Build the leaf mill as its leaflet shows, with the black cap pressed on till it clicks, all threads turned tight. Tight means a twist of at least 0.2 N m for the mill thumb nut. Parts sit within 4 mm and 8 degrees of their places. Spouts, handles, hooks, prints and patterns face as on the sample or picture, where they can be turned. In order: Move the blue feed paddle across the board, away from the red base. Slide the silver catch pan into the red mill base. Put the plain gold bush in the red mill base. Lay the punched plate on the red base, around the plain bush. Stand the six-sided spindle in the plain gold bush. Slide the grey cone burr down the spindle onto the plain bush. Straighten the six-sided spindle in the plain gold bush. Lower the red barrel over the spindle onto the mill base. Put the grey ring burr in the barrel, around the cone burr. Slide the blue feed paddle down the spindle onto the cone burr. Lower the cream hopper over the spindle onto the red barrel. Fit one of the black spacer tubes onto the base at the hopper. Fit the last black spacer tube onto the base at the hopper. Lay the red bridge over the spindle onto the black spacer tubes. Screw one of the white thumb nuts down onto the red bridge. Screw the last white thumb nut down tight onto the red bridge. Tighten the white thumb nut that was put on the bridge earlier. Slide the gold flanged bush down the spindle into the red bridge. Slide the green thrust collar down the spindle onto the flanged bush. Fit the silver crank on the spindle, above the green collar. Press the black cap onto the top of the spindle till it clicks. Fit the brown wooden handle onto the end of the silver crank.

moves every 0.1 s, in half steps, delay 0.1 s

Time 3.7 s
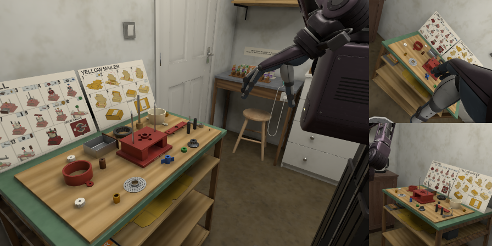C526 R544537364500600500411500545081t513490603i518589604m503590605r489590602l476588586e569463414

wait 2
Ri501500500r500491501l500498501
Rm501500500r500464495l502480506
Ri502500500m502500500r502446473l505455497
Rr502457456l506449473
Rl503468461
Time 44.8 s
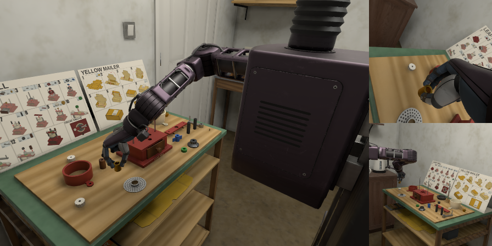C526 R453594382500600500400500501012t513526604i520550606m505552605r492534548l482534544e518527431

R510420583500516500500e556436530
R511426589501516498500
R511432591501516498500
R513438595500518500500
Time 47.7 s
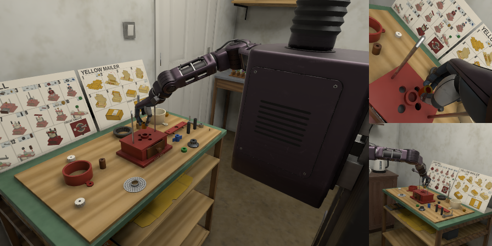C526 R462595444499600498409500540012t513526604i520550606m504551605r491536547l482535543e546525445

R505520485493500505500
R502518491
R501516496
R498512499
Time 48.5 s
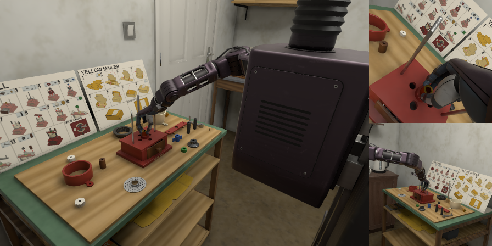C526 R462602442496600494409499541012t512526604i520550606m504552605r491536547l482535543e547531445

hold
hold
R500500497
Rt501508498i499495498
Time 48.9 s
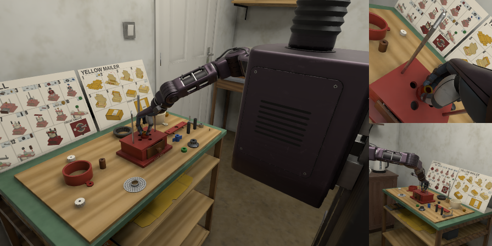C526 R462603442496600494409499540012t512526604i520550606m504552605r491536547l482535543e546532445

Rt500503499i500498499m500499499
Rt500499500i500501500m500501500
Rt500497500i500503500m500504500
Rt500495500i500505500m500505500
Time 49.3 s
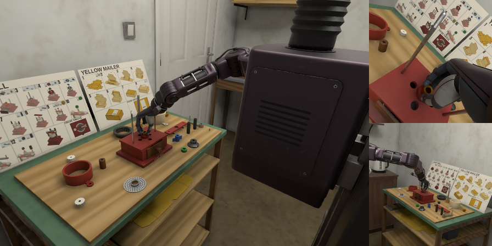C526 R462603442496600494409499540015t512524604i520551606m504552605r491536547l482535543e546532445

Rt501491500i500512500m500510500r500498502l500500502
Rt501494500i500510500m501507500r501497503l500499503
Ri500506500r500500504l501498505
Rr500500503l500499503
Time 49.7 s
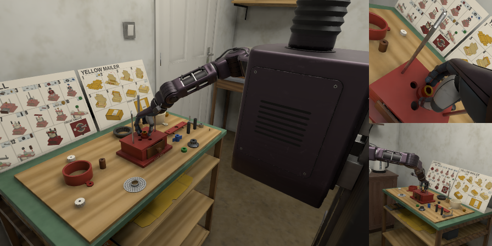C526 R462603442496600494409499540031t513517604i520561606m504561605r491534549l482534544e546532445

Rr500500502l500500503
R501496498r500500502
R501484498r500500502
R500470497l501500501
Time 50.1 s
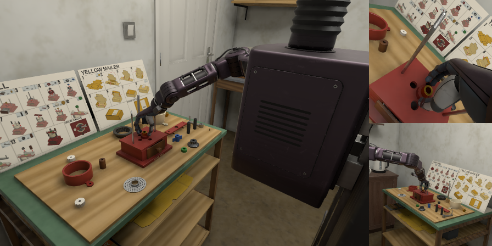C526 R462603442496600494409499540033t513516604i520562606m505562605r492534553l481533549e546532445

R500454497r500500502
R501448496
R503452497l500499501e507468504
R500464497
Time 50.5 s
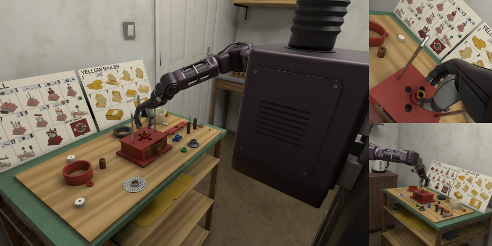C526 R463594442496600494409499541033t513516604i520562606m505562605r492534555l482533549e548528445

R500478497
hold
hold
hold
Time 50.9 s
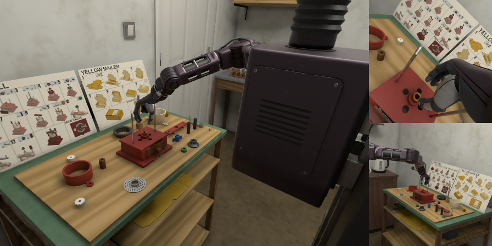C526 R463591442496600494409499540033t513516604i520562606m505562605r492534555l482532550e549524445

Ri500501500m500499500
Rt500494501i499508501m499492497
Rt500484501i496518501m499480483
Rt500477500i496523499m500476466
Rt500479498i495518497m501484466
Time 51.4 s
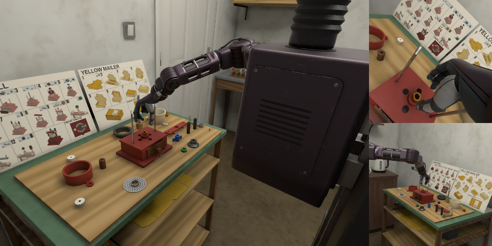C526 R463591442496600494409499541042t513506606i518575607m504546594r492534555l482532550e549524445

Ri496510497
Rm500500490
Rm500500496
Rm500500497
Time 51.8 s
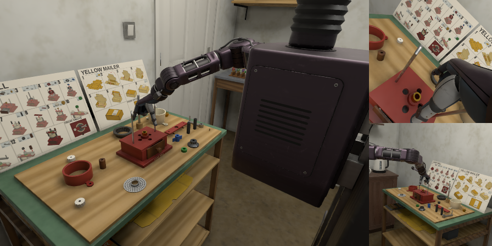C526 R463591442496600494409499540060t513490603i513588604m505536564r492534555l482532550e549524445

R500486497t500508501i499491500
R500462497t500511497i499488496
R500432497t500513493i500489493
R500406494500496500500t500512487i500489487
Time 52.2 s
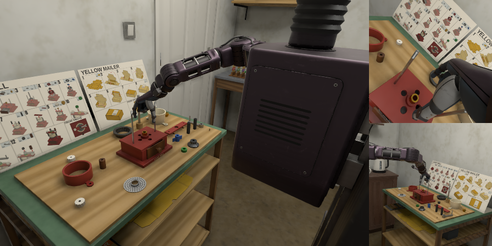C526 R462586442496600494409499540045t513499603i512577603m505536563r492534555l482532550e549523446

R501404474501488498500t500511489i500491490e511446496
R499422436503478497500t500507499i501493499m500500499l500500499e502452494
R498452404504472498500t500500499i501498499m500501500l501500500e488468492
R499482385504468498500t500506497i501494497m500500499l501500499e478482492
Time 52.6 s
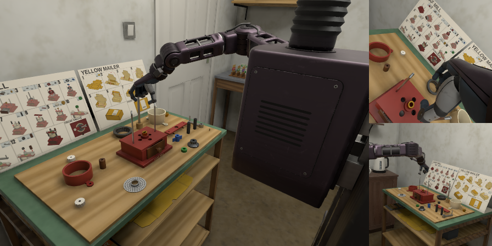C526 R462570435497600495405499531028t513511594i513567594m505536562r492534555l482532550e551513445

R498508380504468498500t501516493i502486492m500500498r500500498l501501498e468492491
R500522381504468498500t500500498i500501499m500500501r500500501l500501500
R500532384504468498500t500495500i499506502m500500501l500500501
R499538385504468498500r500500501
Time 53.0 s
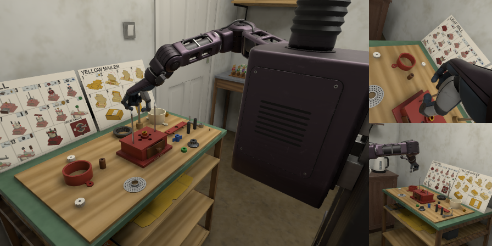C526 R462571412499600498400499510018t513518590i514561590m505536562r492534555l482533549e544511443

R500554399503472500500
R498574422503476500500
R501594453500484500500e468562491
R500610479e477574493
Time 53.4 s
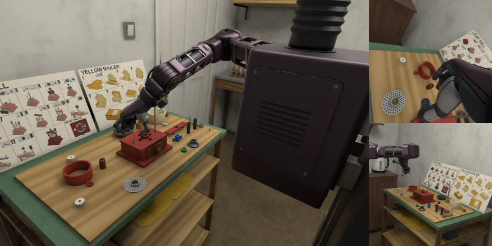C526 R462583394500600500400500491027t513512590i513566591m505536562r492534555l482533550e534518440

R500612494
R500610497
R500594497
R500568497
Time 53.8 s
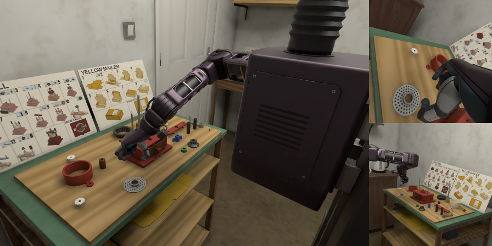C526 R462605392500600499401500489027t513512590i513566591m505536562r492534555l482533550e530533439

R501540498
R501516498
hold
hold
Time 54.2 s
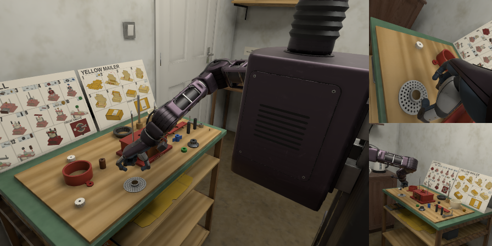C526 R462613393500600499401500489027t513512590i513566591m505536562r492534555l482533550e530541437

R500518497
R501538498
R501552498
R500552500
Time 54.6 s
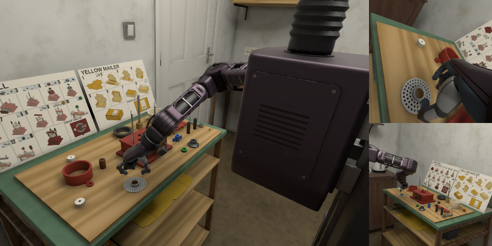C526 R462618393500600499401500490027t513512590i513566591m505536562r492534555l482533550e530544437

R500546497
R500536497
R500520497
hold
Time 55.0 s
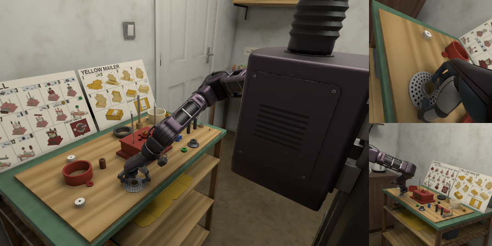C526 R462626393500600499401500490027t513512590i513566591m505536562r492534555l482533550e531551435

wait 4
R500502497
hold
Ri500501500
hold
hold
Rt500504500i500495500
hold
hold
